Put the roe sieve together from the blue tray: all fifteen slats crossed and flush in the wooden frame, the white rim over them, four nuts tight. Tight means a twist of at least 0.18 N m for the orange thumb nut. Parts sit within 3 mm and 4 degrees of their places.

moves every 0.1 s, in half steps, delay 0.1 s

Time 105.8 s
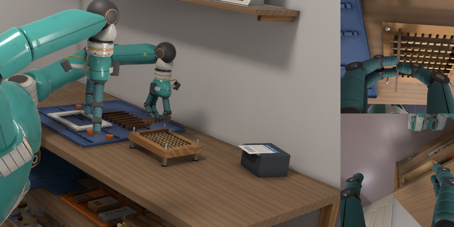C515 R468591560500600500480499598126t500425646i512574647m488574647e415561516 L503632715499600501562501422000t500509629i512493630m488493630e440592750

L502538492
L500526500498500500500
hold
hold
hold
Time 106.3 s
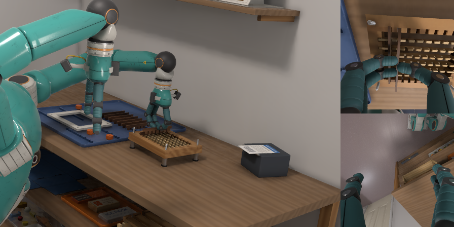C515 R468591560500600500480499598126t500425646i512574647m488574647e415561516 L504639712500600500562500421000t500509629i512493630m488493630e441595749

L500504502506500492500
L500510502509500487500
L500514500508500492500
L500516500
L500512500
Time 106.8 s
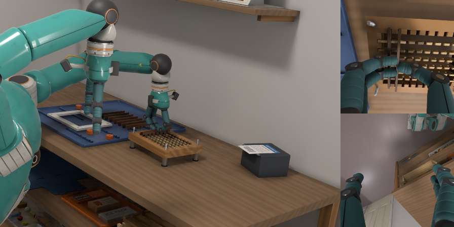C515 R468591560500600500480499598126t500425646i512574647m488574647e415561516 L504641712506600505562500421000t500508629i512493630m488493630e440595751

L498508500e498494500
L498510500498500502500
L500512500494500506500
L500516500492500508500
L500518500494500508500
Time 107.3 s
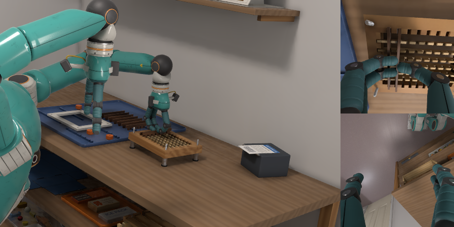C515 R468591560500600501480499598126t500425646i512574647m488574647e415561516 L504642712504600502562500421000t500509629i512493630m488493629e439595751

hold
L498518500498500502500
hold
hold
L498508500
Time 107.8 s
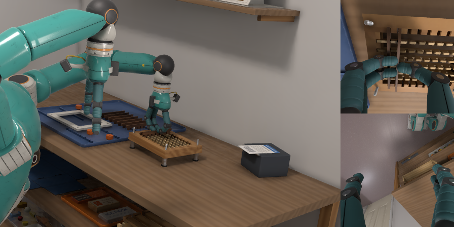C515 R468591560500600501480499598126t500425646i512574647m488574647e415561516 L504642712502600501562500421000t500509629i512493630m488493629e440595750

L498498500
L500490500
L500482500
L500486500
L500494500
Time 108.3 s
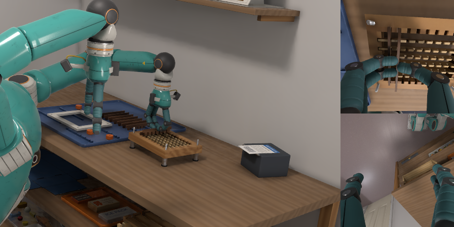C515 R468591560500600500480499598126t500425646i512574647m488574647e415561516 L504639712501600500562500421000t500508629i512493630m488493630e440595750

hold
hold
L500504500504500496500
L500510500507500490500
L500516500506500492500
L500516500
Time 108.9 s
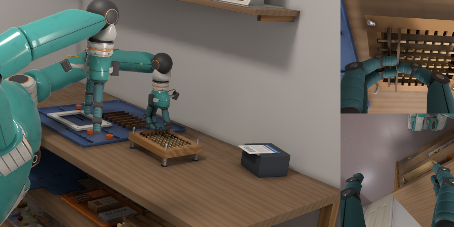C515 R468591560500600500480499598126t500425646i512574647m488574647e415561516 L504641712506600504562499421000t500508629i512493630m488493630e439594750

L500512500
L498510500
L498512500498500504500
L500514500496500506500
L500518500494500508500
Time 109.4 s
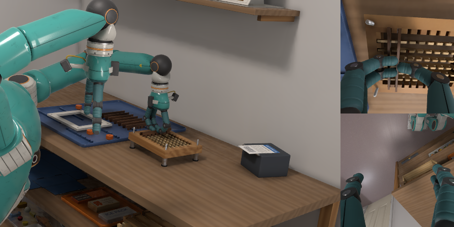C515 R468591560500600501480499598126t500425646i512574647m488574647e415561516 L504642712505600503562500421000t500509629i512493630m488493629e439595751

L500520500494500508500
hold
hold
L498520500498500502500
hold
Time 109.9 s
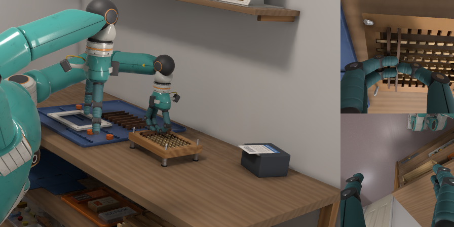C515 R468591560500600501480499598126t500425646i512574647m488574647e415561516 L504642712501600501562500422000t500509629i512493630m488493629e440596750

L498510500
L498500500
L500492500
L500484500
L500486500
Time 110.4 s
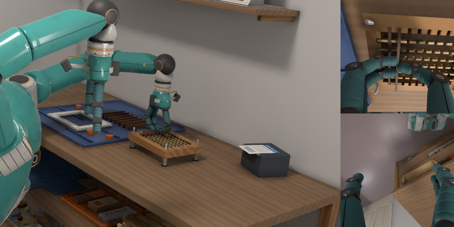C515 R468591560500600500480499598126t500425646i512574647m488574647e415561516 L504641712500600500562500422000t500508629i512493630m488493630e441595750

hold
hold
hold
L500504500506500494500
L500510500509500487500
L500514500
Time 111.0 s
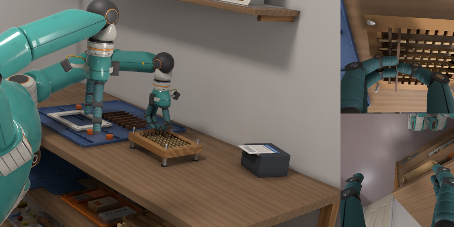C515 R468591560500600500480499598126t500425646i512574647m488574647e415561516 L504640712503600503562500422000t500508629i512493630m488493630e440595750

L500514500502500498500
L500512500
L500508498
L498506498498500502500
L500506500496500506500
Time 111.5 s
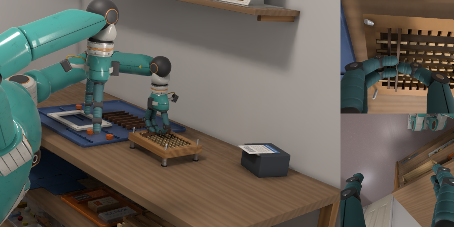C515 R468591560500600500480499598126t500425646i512574647m488574647e415561516 L504643712506600504562500422000t500508629i512493630m488493630e439596751

L502506500494500506500
L500508500494500506500
L500506500496500504500
L500504500
hold
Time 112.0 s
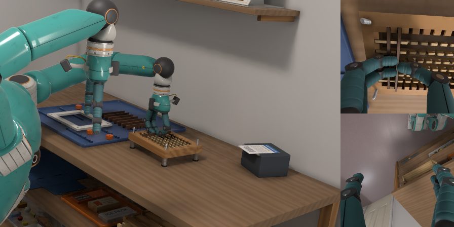C515 R468591560500600500480499598126t500425646i512574647m488574647e415561516 L504644712501600500562500422000t500508629i512493630m488493630e440597750

hold
Lt500491494i500508496m500508496
Lt500501500i500501500m500501500
Lt500502500i500499500m500499500
Lt500503500i500497500m500497500
Lt500503500i500496500m500496500
hold
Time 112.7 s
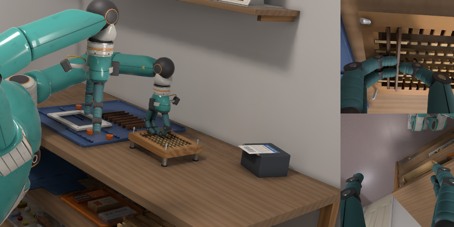C515 R468591560500600500480499598126t500425646i512574647m488574647e415561516 L504644712501600500562500422003t500511629i512492630m488492629e440597750

Li500496501m500496501
hold
Li500497501m500497501
L500500502
Li500497502
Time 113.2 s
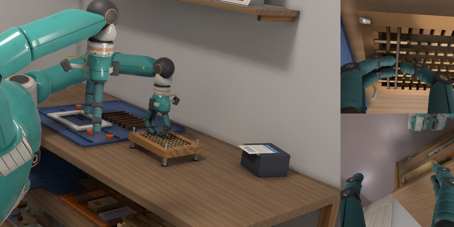C515 R468591560500600500480499598126t500425646i512574647m488574647e415561516 L504644712501600500562500422007t500513629i512489629m488488629e440597750

hold
L500488500m500498502
L500470500
L498456502i500501500m500501500
L498448506
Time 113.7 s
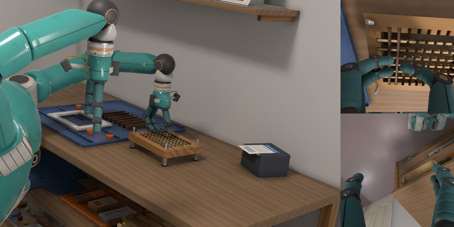C515 R468591560500600500480499598126t500425646i512574647m488574647e415561516 L504640712501600500562500422010t500513629i512486631m488486631e440596750

L492458527502500502500e490478501
L481482553504498504500
L474502578504496506500
L471510590506498506500
L469514592506498506500
